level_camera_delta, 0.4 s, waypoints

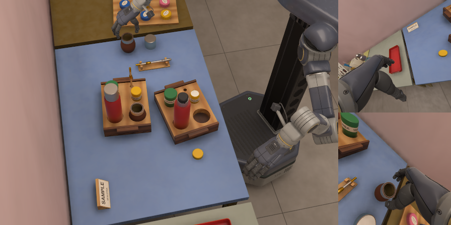R -168 1545 1443, -1 100 0, -94 -1 -33, 72, tips 15 3 124, 24 91 125, 6 90 125, -10 40 66, -21 39 59. L 329 1395 710, 0 100 0, 87 0 49, 96, tips 15 12 123, 21 -106 124, 4 -106 125, -13 -107 122, -28 -104 102. Base. Camera 1657, 1 84 55, 100 -1 0

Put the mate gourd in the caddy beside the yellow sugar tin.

R500531499501500499483t500509500i500491500m500491500r500500500l500500500 B500500500
